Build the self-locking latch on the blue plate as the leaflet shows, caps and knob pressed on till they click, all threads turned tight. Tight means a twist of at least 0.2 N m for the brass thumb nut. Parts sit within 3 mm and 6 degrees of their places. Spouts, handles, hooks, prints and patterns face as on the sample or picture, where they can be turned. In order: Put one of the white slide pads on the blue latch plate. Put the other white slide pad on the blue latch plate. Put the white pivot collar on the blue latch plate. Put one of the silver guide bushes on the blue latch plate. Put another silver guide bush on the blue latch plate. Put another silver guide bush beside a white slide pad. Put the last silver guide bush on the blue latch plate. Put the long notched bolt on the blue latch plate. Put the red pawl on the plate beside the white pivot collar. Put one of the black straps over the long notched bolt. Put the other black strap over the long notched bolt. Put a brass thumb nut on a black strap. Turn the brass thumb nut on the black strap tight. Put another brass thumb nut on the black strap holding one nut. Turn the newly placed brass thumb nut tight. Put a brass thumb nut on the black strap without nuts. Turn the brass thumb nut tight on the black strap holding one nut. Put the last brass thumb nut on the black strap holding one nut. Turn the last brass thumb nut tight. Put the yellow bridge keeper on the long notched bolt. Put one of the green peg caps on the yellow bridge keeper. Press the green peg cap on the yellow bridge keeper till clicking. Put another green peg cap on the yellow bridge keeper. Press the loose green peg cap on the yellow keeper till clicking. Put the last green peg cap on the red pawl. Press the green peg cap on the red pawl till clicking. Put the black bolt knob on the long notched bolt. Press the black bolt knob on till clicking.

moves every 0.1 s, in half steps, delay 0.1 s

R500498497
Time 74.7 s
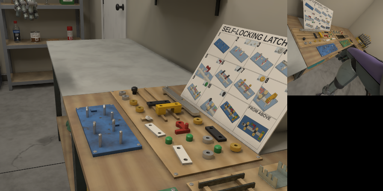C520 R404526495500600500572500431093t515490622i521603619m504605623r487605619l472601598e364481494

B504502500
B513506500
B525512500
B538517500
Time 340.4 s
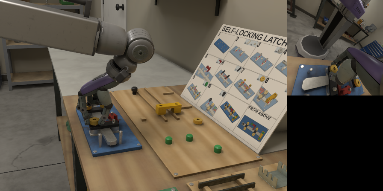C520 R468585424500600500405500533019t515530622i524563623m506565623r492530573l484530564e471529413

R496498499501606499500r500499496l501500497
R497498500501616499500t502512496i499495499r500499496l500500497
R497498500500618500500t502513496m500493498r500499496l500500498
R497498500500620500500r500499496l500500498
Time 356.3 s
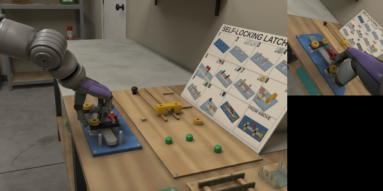C520 R468584424500600500573500569030t515525622i523570623m506570623r491531579l482532570e427527399

R499498499500406500500
R500496497500392500500
R500496497501382501500
R500496500501380501500
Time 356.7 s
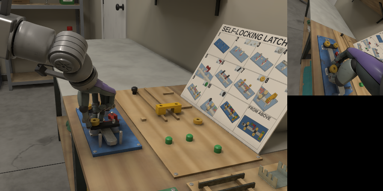C520 R468584424500600499518501598030t515525622i523570623m506570623r491531579l482532570e444527395

R499498499501378501500
R499500499500380503500
R499500499499380501500
R500500500499382501500
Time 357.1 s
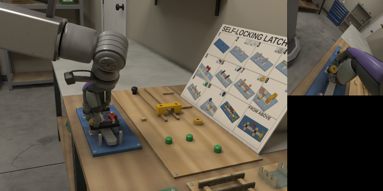C520 R468584424501600500442500581030t515525622i523570623m506570623r491531579l482532570e464528403

R500500500499392501500
R500500500499408501500t500502500m500498500
R499500499499432501500t500505500i500496500m500495500
R499498499499454501500t500505500i500493500
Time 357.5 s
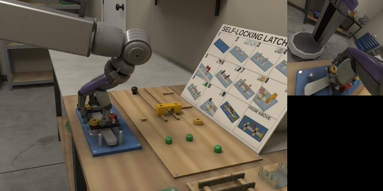C520 R468584424501600501405501533030t515525622i523570623m506570623r491531579l482532570e471528414

R499498499499478501500t500505500i500494500m500495500
Rt499500500i500496500
Rt500502499i500499500m500499499r500500499
Rt500507498i500498500m500497499r500500497l501500499
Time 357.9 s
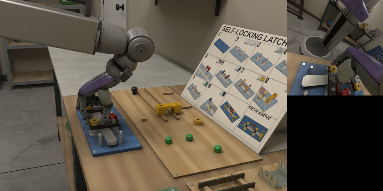C520 R468584424500600500401500512022t515528623i524565623m506565623r491531579l482532570e472529419

Rt501513496i499496499m500495498r500499496l501499496
R499500499500506500500t501513496i499495499m500494498r500499496l502499496
R499498499500516500500t501513496i499494499m500493498r500499496l502499496
R497498500500536500500r500499496l502500496
